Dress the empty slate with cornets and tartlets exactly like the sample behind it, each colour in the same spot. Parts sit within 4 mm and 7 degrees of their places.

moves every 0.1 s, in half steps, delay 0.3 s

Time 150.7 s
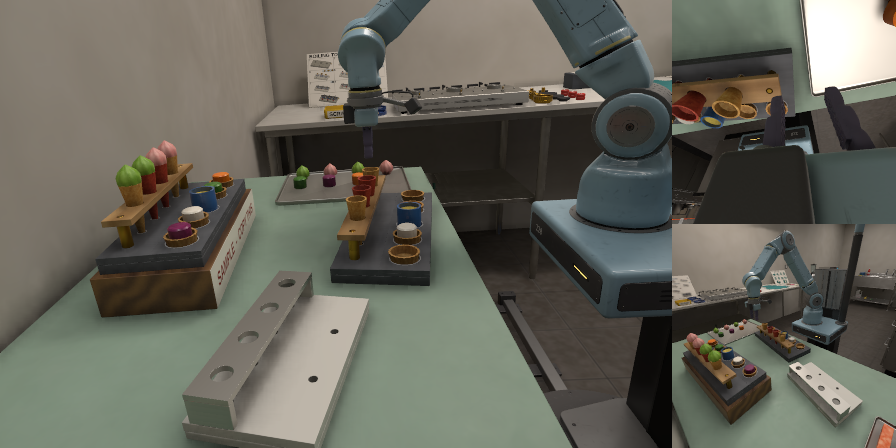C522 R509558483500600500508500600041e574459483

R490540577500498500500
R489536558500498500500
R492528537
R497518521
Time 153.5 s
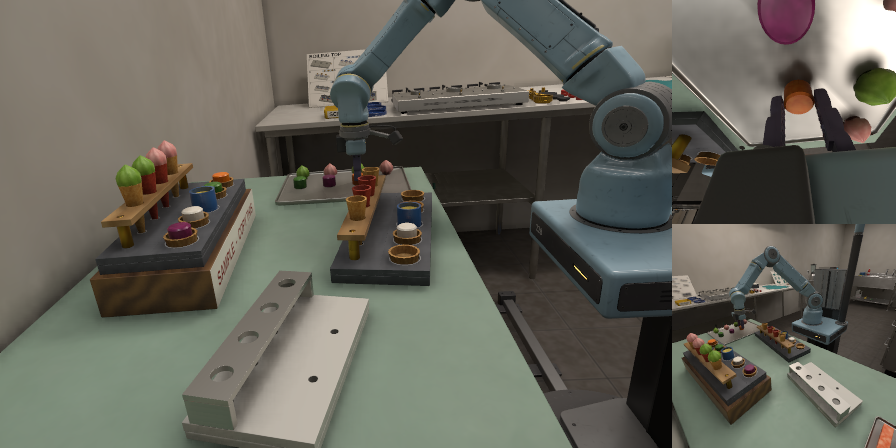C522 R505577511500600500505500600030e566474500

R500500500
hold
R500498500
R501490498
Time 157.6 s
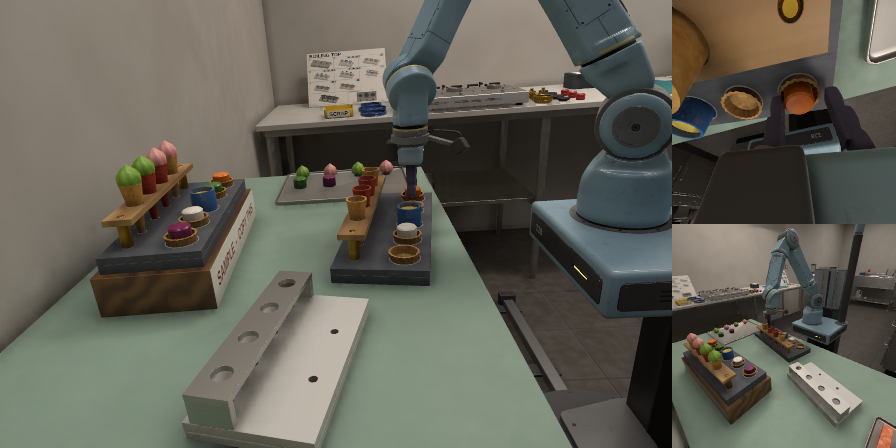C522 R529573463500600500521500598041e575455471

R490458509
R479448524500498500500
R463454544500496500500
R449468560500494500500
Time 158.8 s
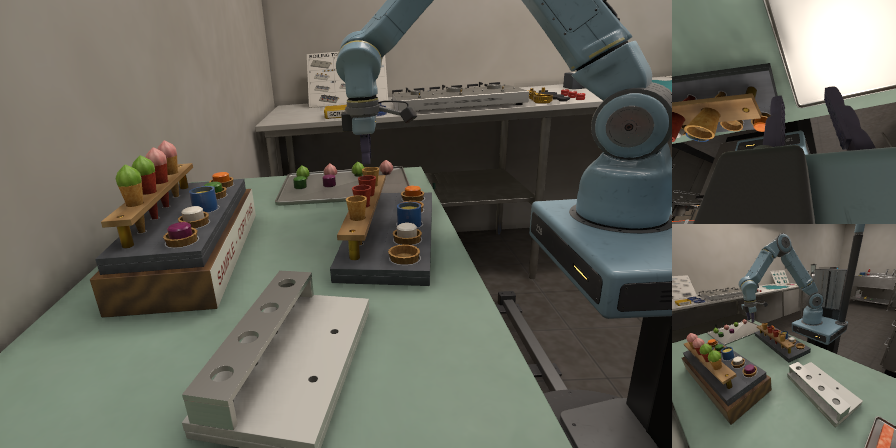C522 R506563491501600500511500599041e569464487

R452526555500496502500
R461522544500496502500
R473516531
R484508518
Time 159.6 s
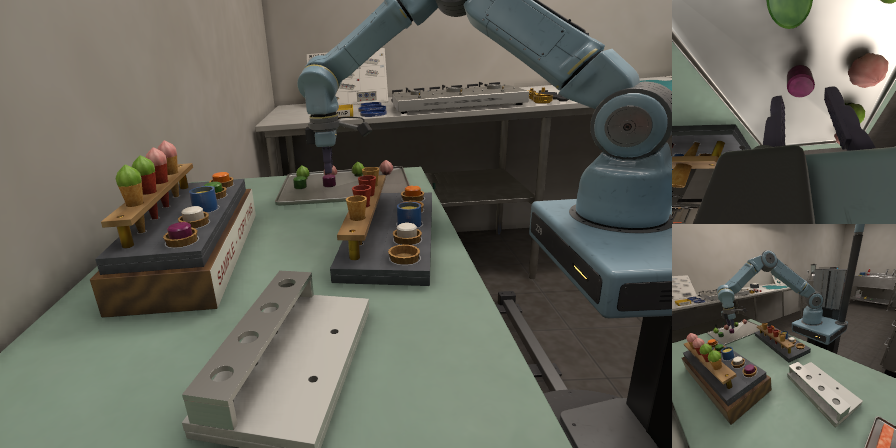C522 R488571512500600500504500600041e557481498

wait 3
R500506498
R500514498
R500522498
R500526500
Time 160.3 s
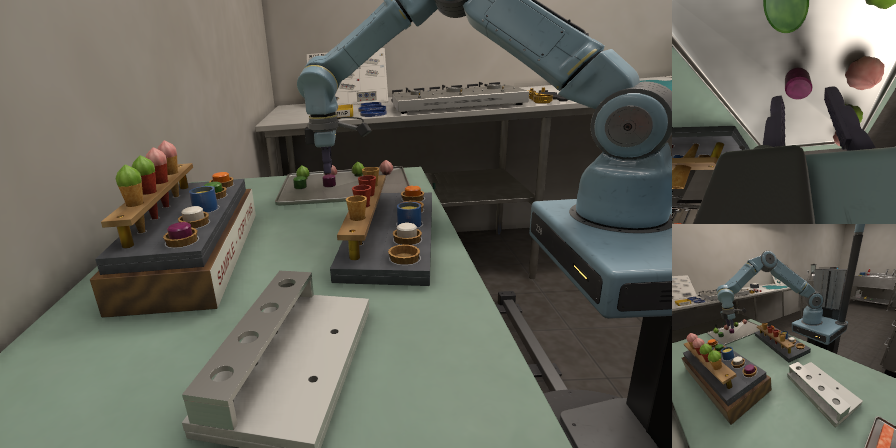C522 R488572512500600500504500600041e557481498

R500520502
R499512504
hold
hold
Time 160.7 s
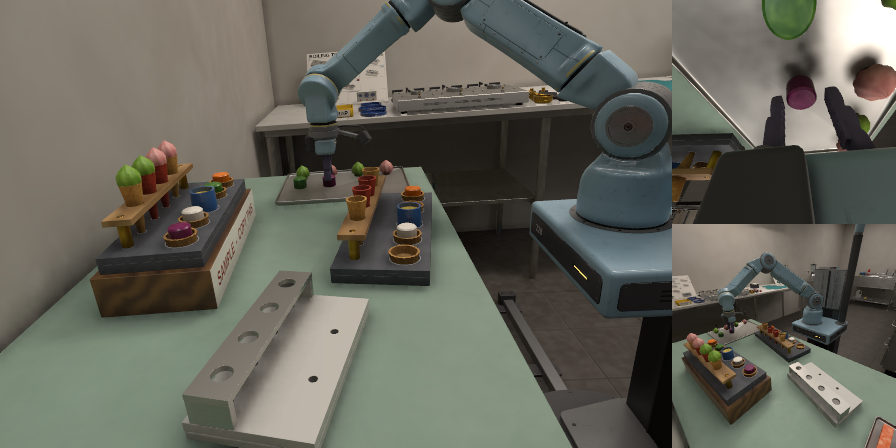C522 R488577512500600500504500600041e556483498

hold
R500500500500500500487
hold
hold
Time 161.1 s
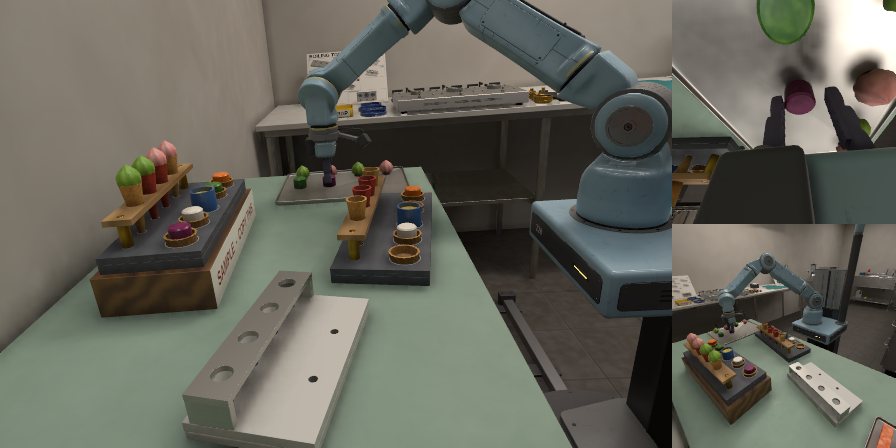C522 R488578512500600500504500600041e556483499

hold
hold
R500500500500500500497
hold
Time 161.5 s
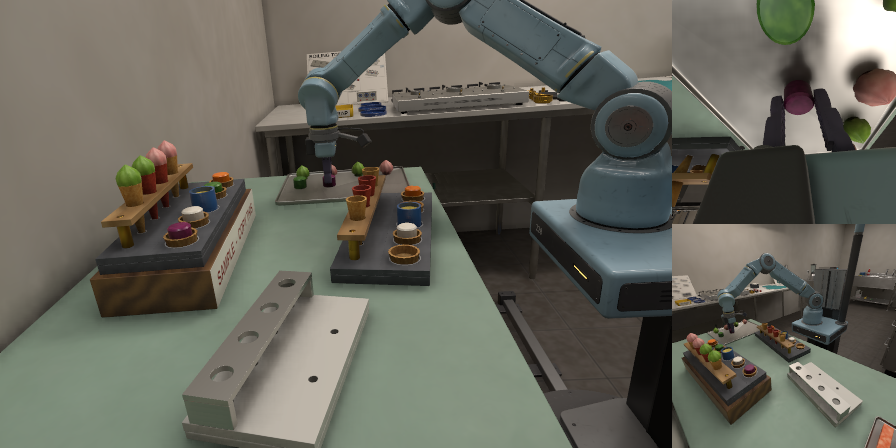C522 R488578512500600500504500600030e555484499

hold
R501486498
R502470493
R508452473
R512444450500502500500
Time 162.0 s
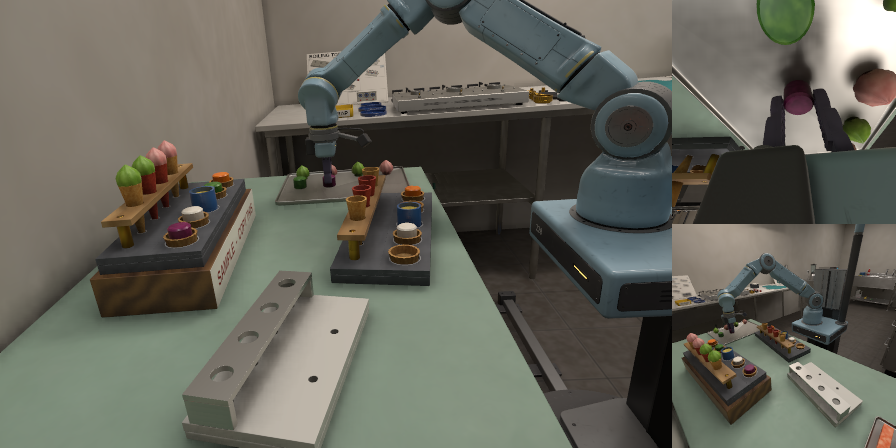C522 R488578512500600500504500600030e555484499

R517442428
R521446419500504500500e527450458
R522454414
R523458410500504498500
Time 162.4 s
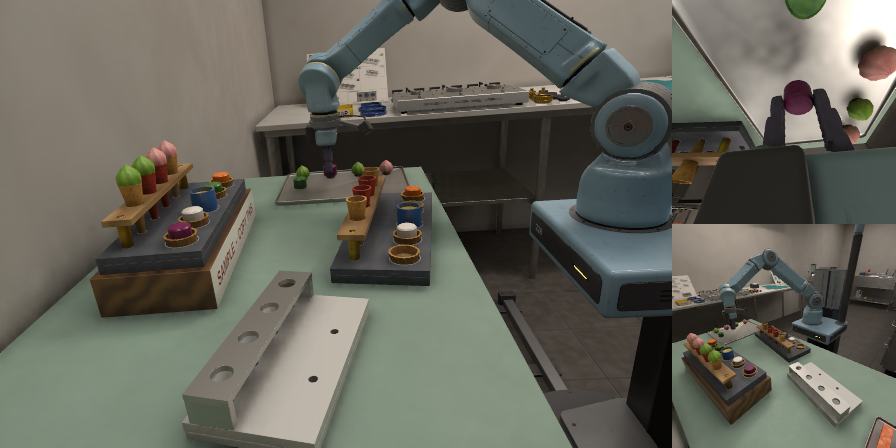C522 R490567504500600500505500600030e560473492

R522462406500504498500
R524466406500504500500
R524472406500504500500
R524474404500504498500
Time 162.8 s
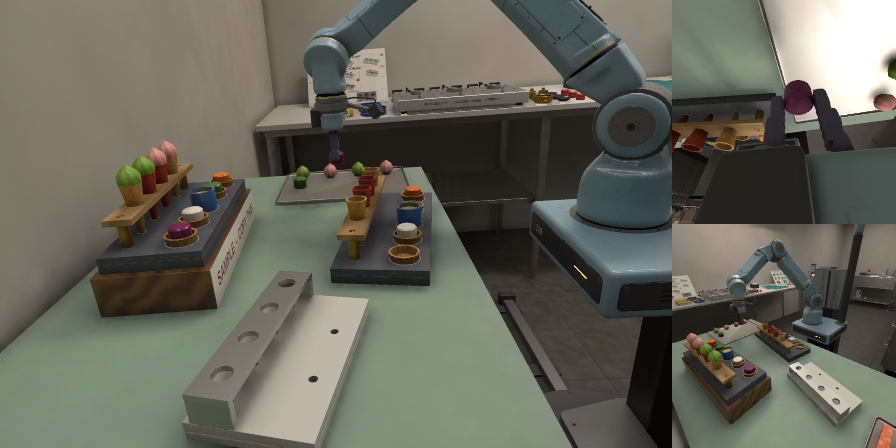C522 R494557485500600500508500600030e565464481

R524478404500504498500
R526480403500504500500e515480461
R525484401500504500500
R524488404500504500500
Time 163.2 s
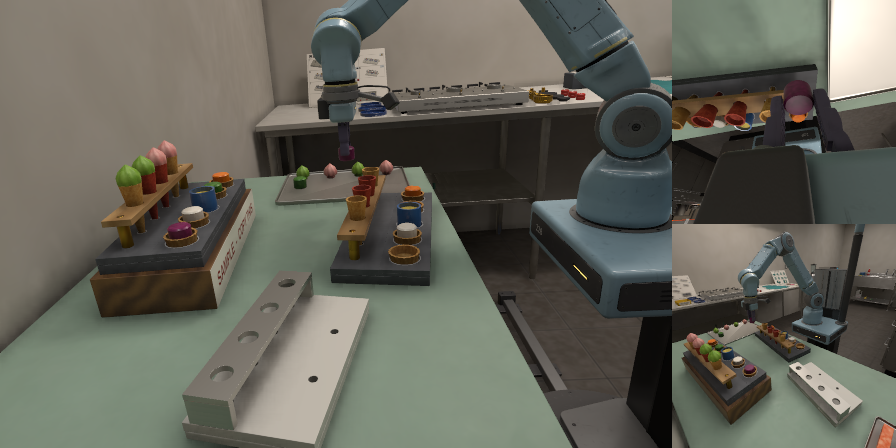C522 R499550464500600500511500599030e570457470

R524492404498504500500
R525496401498504500500
R525504401500504498500
R524512404500504498500
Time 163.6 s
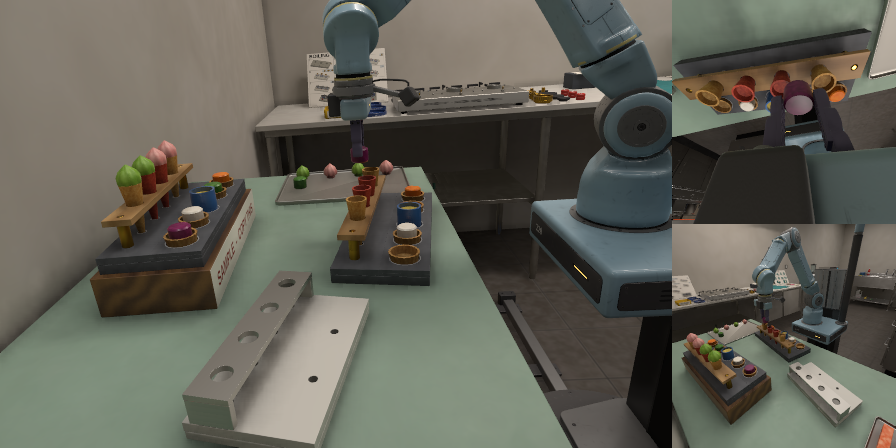C522 R505547442500600500515500599030e572454461

R524520404500504500500
R524530406500504500500
R523546416500504500500
R518558430
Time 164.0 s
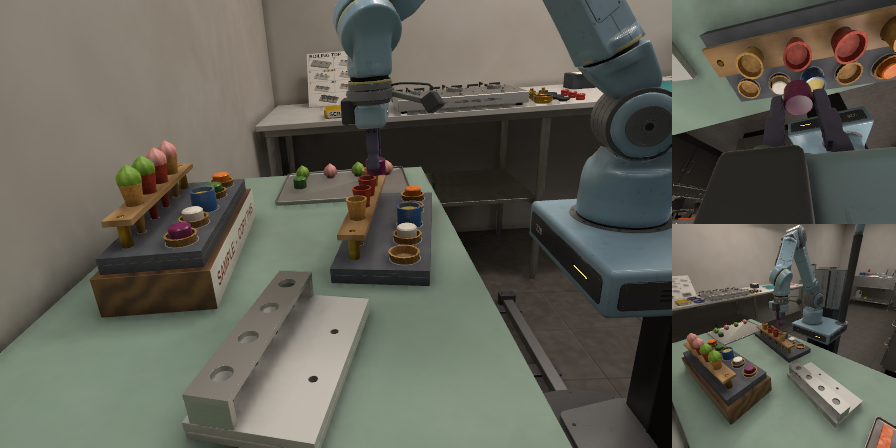C522 R510549420500600500518500598030e570454451

R515560445500502500500e462528472
R508554465e467526481
R504540483
R504528491
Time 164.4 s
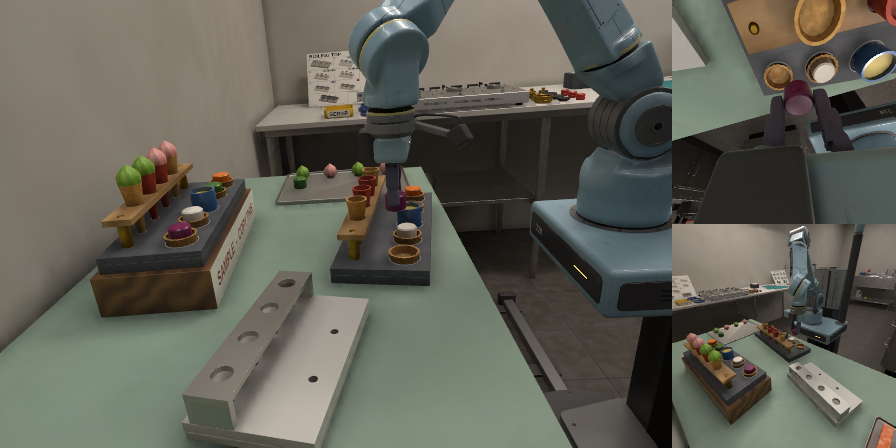C522 R514558404500600500520500598030e565458444

R501512498
hold
hold
hold
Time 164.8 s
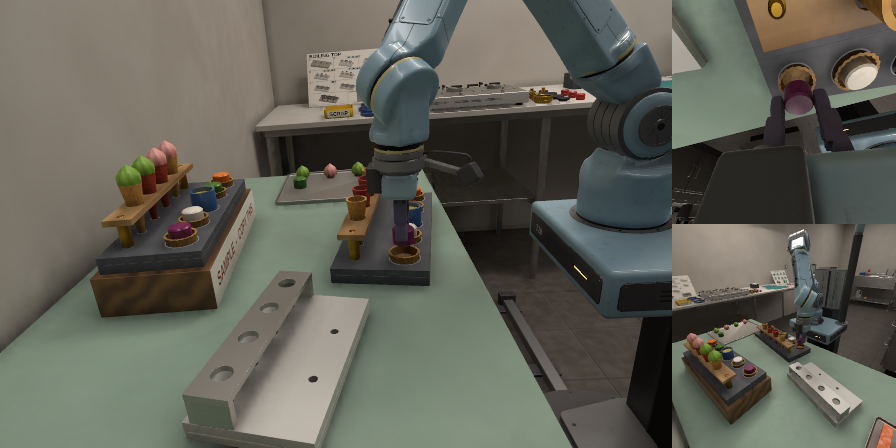C522 R515567399500600500521500598030e559462440

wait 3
R502504500
R502510500
R500516500
R500518500
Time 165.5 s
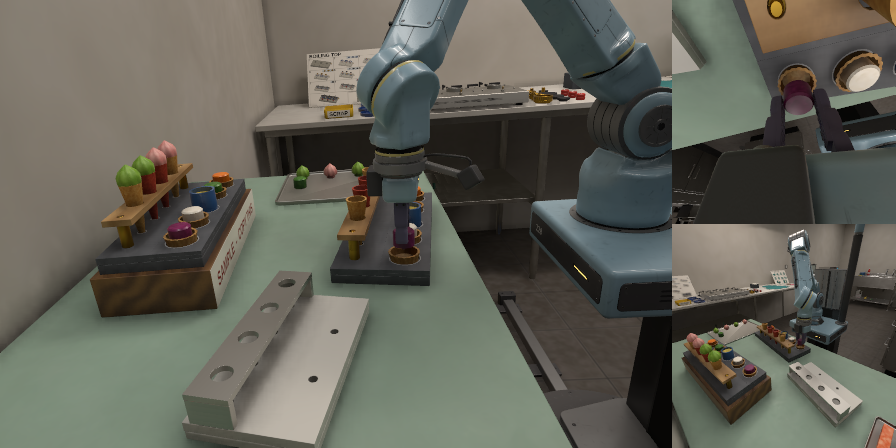C522 R515568399500600500521500598030e559462440

R500518500
R500516500
hold
hold
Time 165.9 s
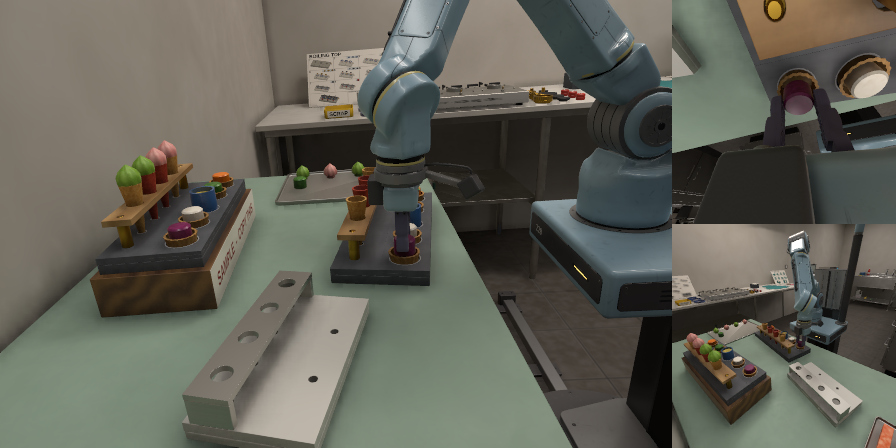C522 R515571399500600500521500598030e558464440

hold
R500500500500500500511
hold
hold
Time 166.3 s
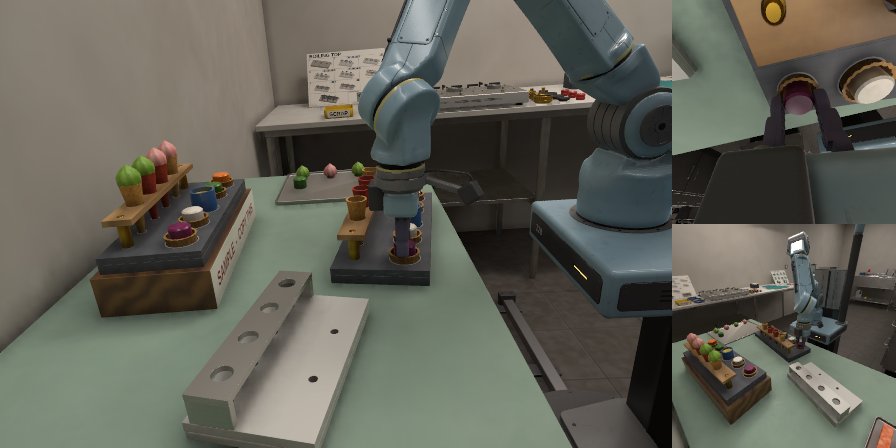C522 R515573399500600500521500598030e557464439

hold
R500494500
R500480498
R496460507
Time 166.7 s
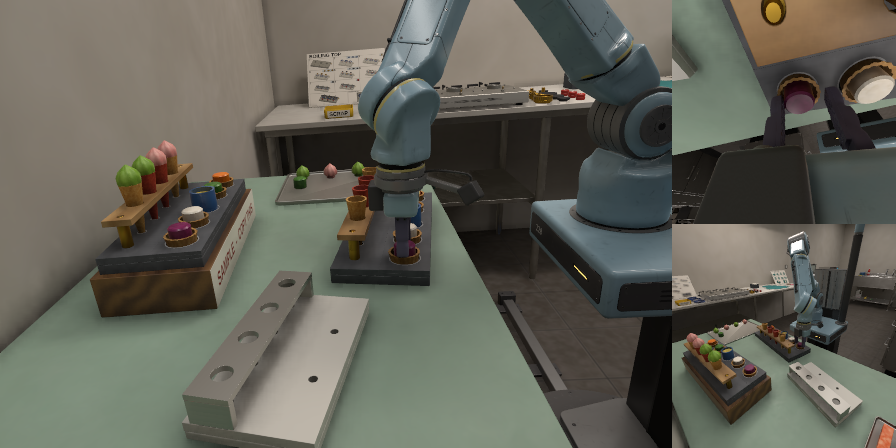C522 R515573399500600500521500598041e557464439

R489438523
R480430546500498500500
R473438568
R465452583500496500500
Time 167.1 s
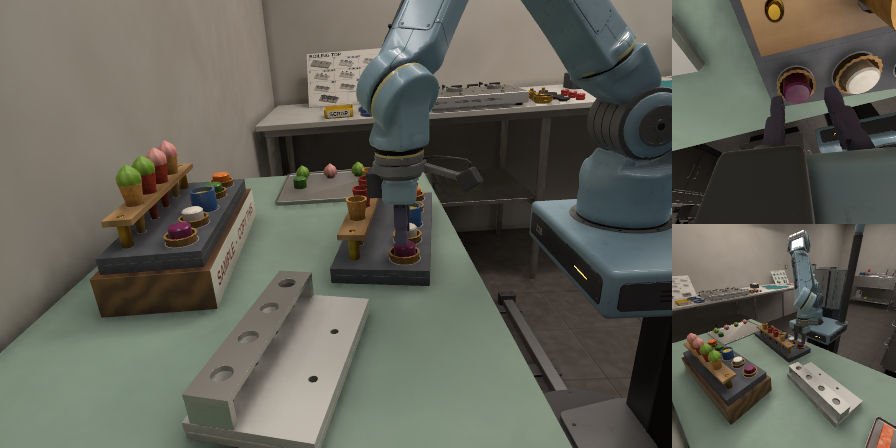C522 R514564401500600500521500598041e561461442

R462466589
R461476592500496500500
R460484596500496500500
R462492598500496500500e494508551
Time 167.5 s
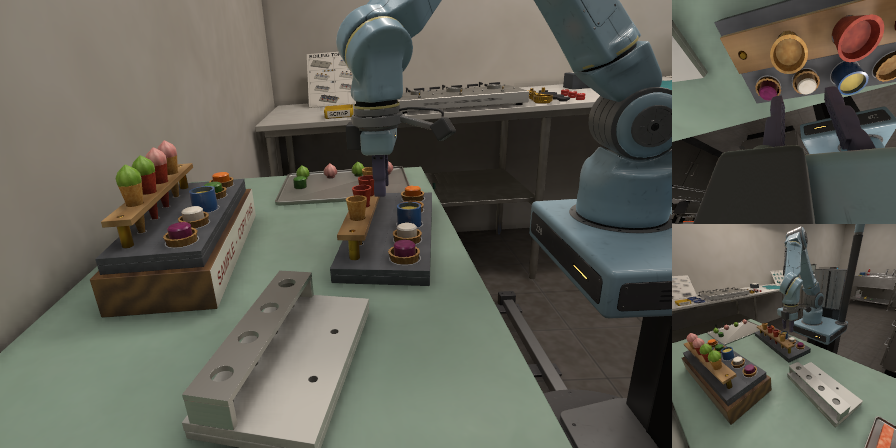C522 R509554415500600500519500598041e566457449

R462496596500496500500
R460498596500496500500
R460504596500496500500
R460508596500494500500
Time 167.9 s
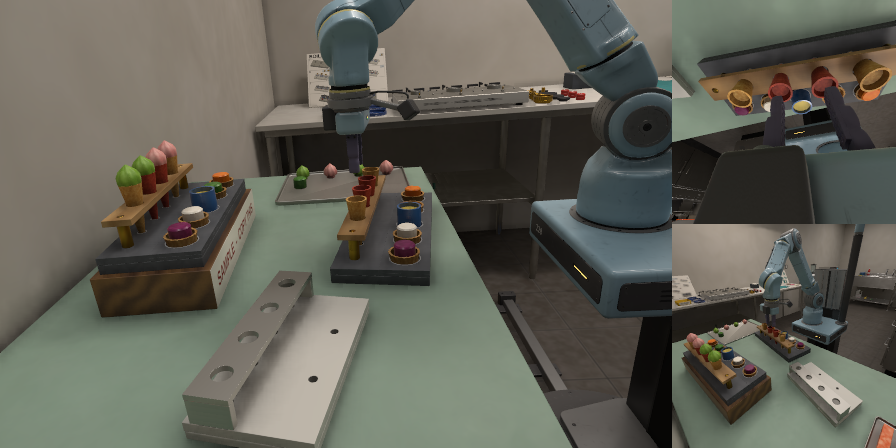C522 R500551437500600500516500599041e566458459

R462510596
R460512598500496500500
R460514596500496500500
R461518594500496502500
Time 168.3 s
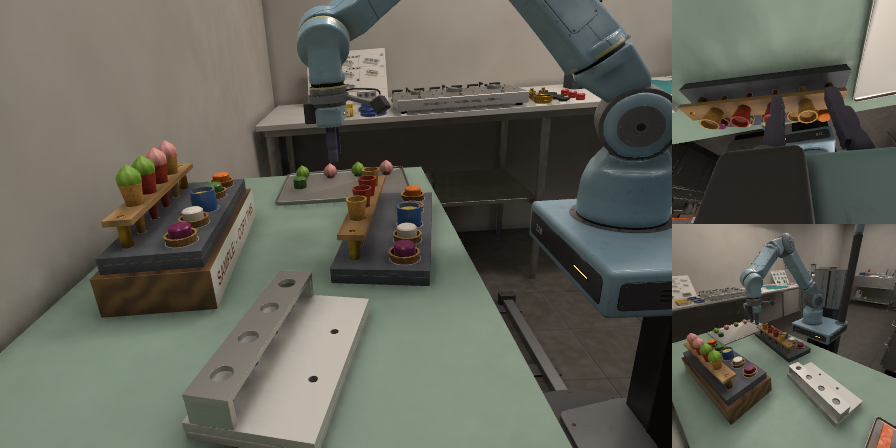C522 R491552461500600500512500599041e562463471

R463522593500496502500e475544551
R463526593500496500500
R462530596500496500500
R462534589
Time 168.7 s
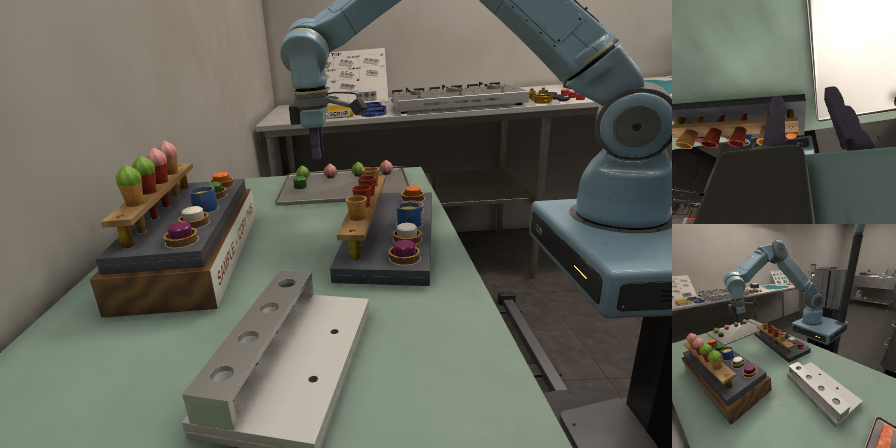C522 R482555481500600500508500600041e557471482

R464538587500498502500
R467542576500496500500
R475544560
R484538543
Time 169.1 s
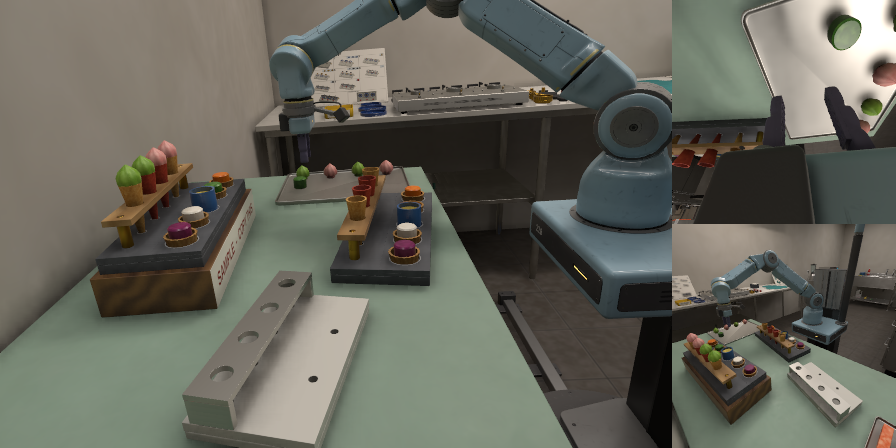C522 R474563502500600500506500600041e550484491

R490528525
R495514512
hold
R500502500
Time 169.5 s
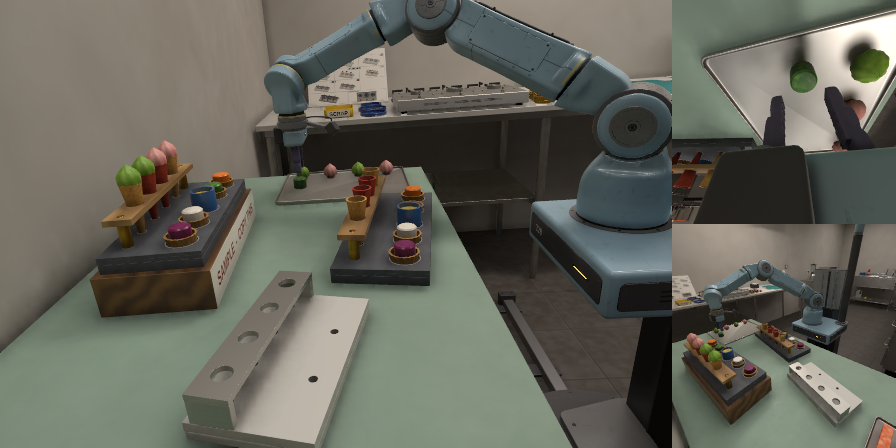C522 R471571512501600499504501600041e546494495

hold
R500500500
hold
hold
hold
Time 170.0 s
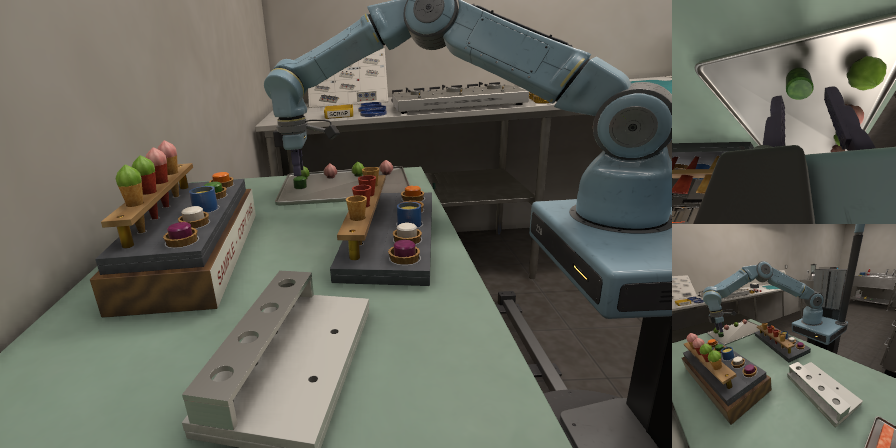C522 R470572512500600500504500600041e545494496

R500506500
R498514500
R499522502
R499524502
R500518502
R500512502
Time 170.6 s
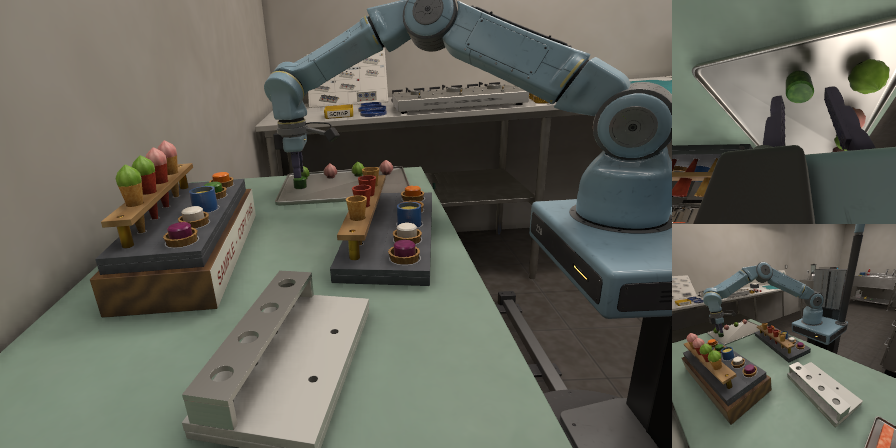C522 R470574513501600500505500600041e545495496

R500506502
hold
hold
hold
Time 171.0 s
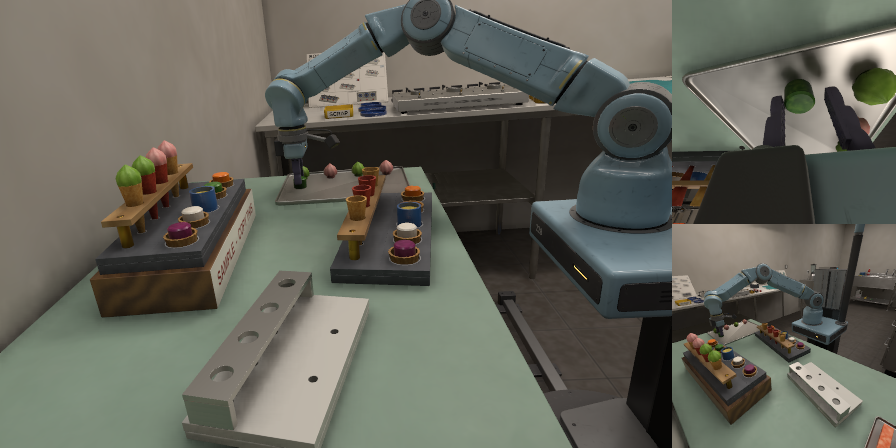C522 R470577513500600500504500600041e544497496

R500500500500500502487
hold
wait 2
R500500500
hold
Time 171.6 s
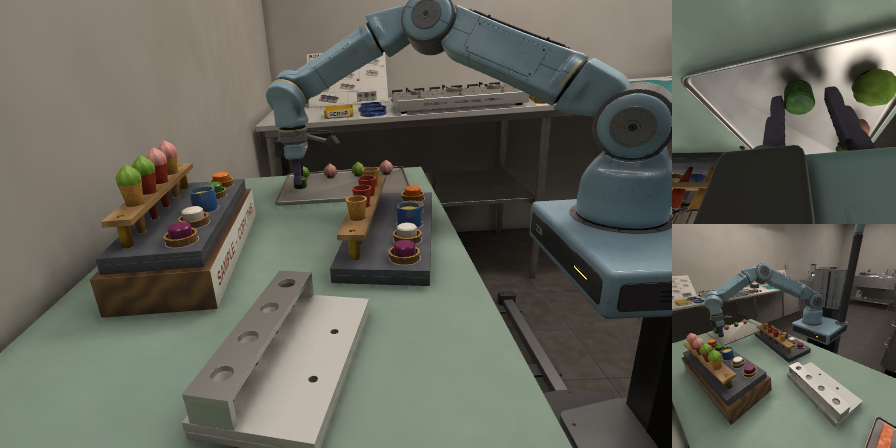C522 R470577513500600500504500600041e544497497

hold
hold
hold
R500500500500500498497
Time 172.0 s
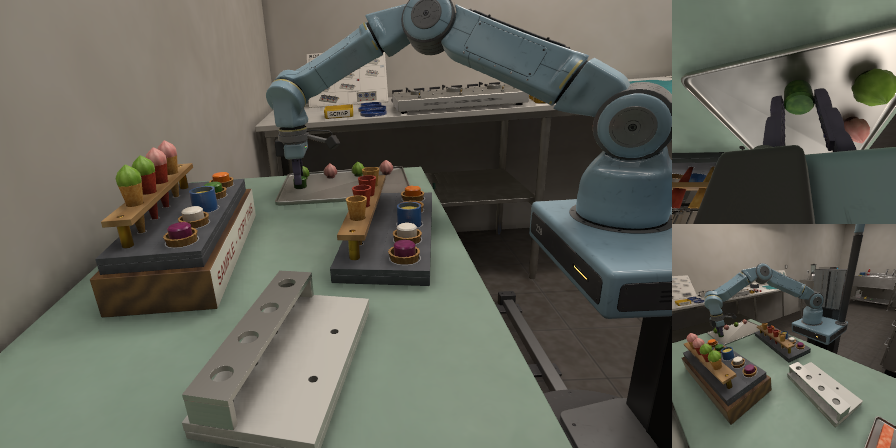C522 R470577513500600500504500600030e544497497

hold
hold
R500486500
R505468495
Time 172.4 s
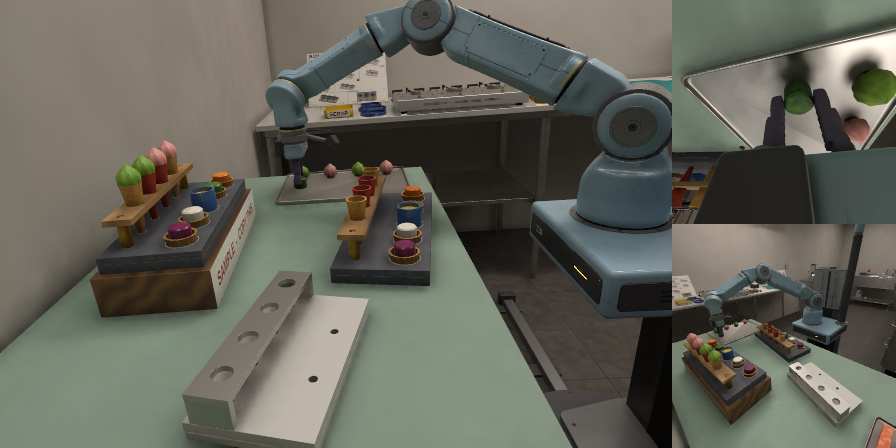C522 R470577513500600500505500600030e544497496

R518446479
R534432461500502500500
R546428445500504500500e549418480
R555436437500506500500e554420477
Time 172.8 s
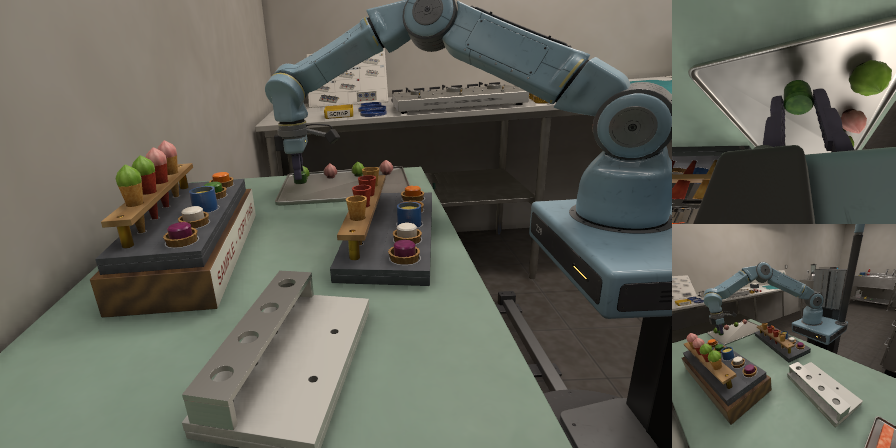C522 R471573512500600500505500600030e545495496

R560446432500506500500e554422468
R562450425500504500500e555426462
R566456422500504500500e556432460
R567464422500506498500
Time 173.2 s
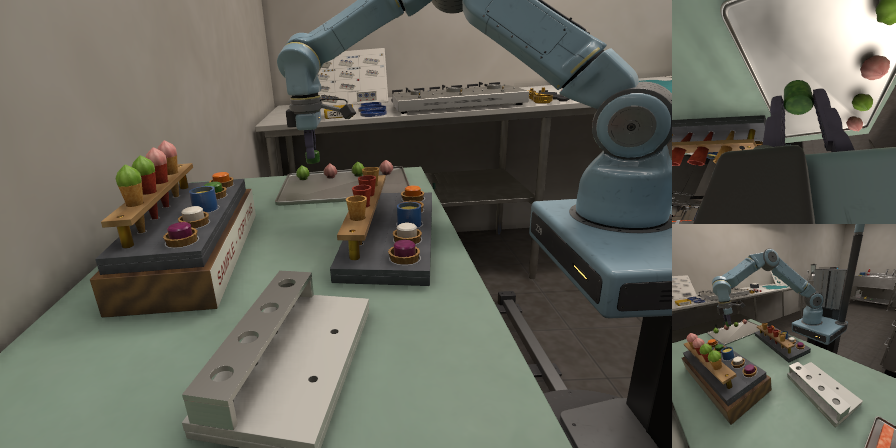C522 R481558500500600500508500600030e555479491

R567470422500506498500
R569478419500506498500
R571486419500506500500
R570496417500506500500
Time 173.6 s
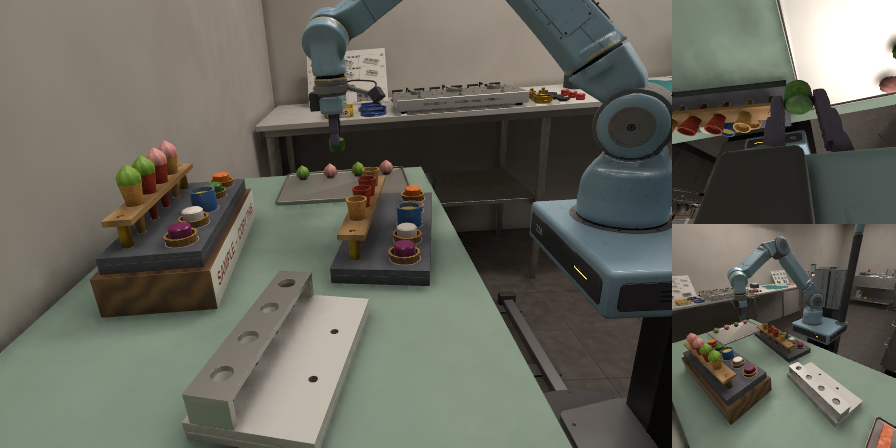C522 R497549481500600500513500599030e570460480

R569510419500506498500
R567526422500506498500
R561544428500504500500
R553558438498504500500
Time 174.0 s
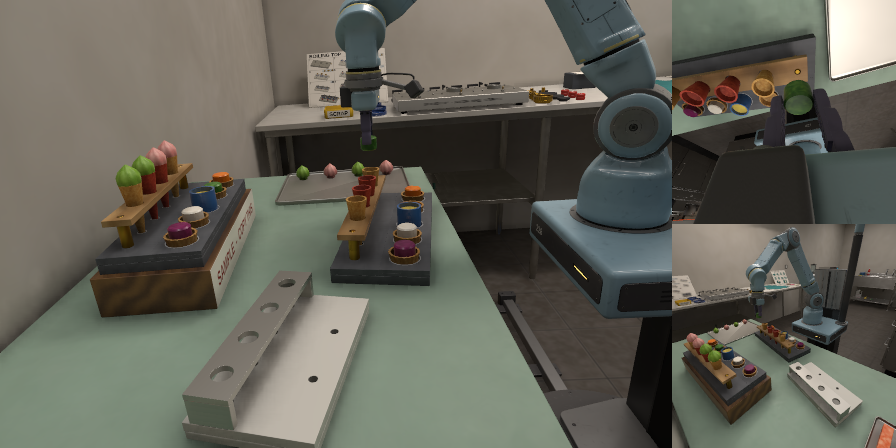C522 R512548463500600500517500598030e580452469

R539566456
R524562473500502498500
R513548485e470514503
R506530492
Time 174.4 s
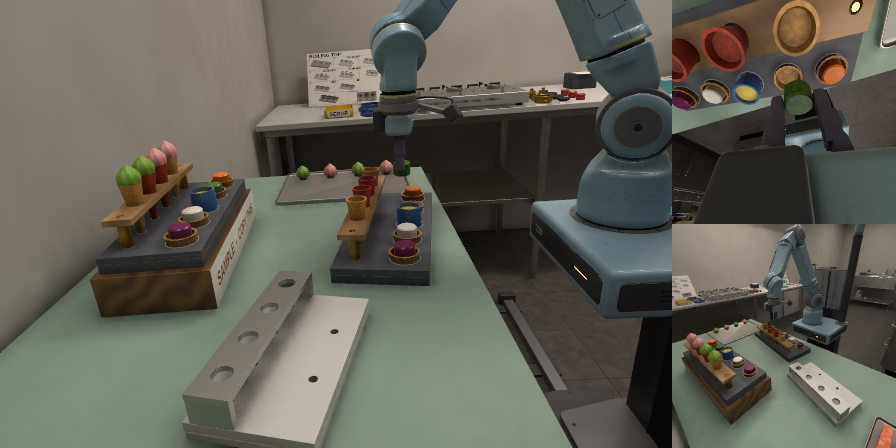C522 R523558450500600500520500598030e581450464

R503514497
hold
hold
hold
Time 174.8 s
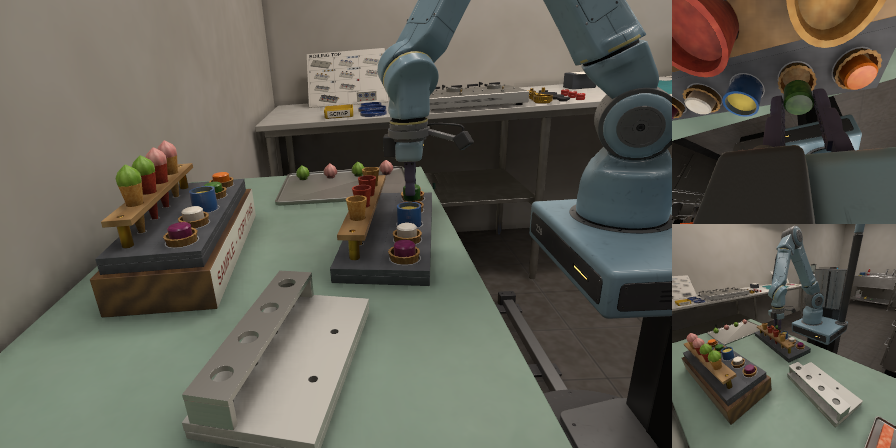C522 R526567447500600500521500598030e575453464

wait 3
R499504502
R499510502
R499516502
R500520500
